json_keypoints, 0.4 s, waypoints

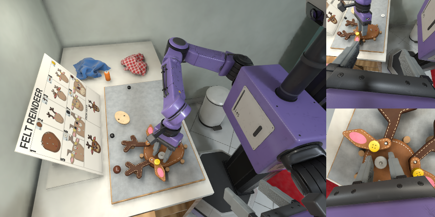R 462 45 49, 22 23 -95, 72 -69 0, 36. L 302 254 239, 17 -82 -55, -98 -9 -18, 94. Base. Camera 539 332 661, -15 -63 -76, -98 17 6
{"right": {"points": [436.3, 18.0, 162.6, 442.3, 64.8, 48.8, 482.7, 25.9, 48.7]}, "left": {"points": [281.7, 351.5, 305.6, 246.5, 248.8, 229.0, 358.3, 258.5, 249.5]}, "base": [0.0, 0.0, 0.000]}

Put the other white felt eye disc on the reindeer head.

{"right": {"points": [429.6, 7.6, 186.8, 438.2, 53.7, 72.8, 476.1, 12.5, 72.8]}, "left": {"points": [281.8, 351.5, 305.6, 246.7, 248.9, 229.0, 358.4, 258.6, 249.6]}}
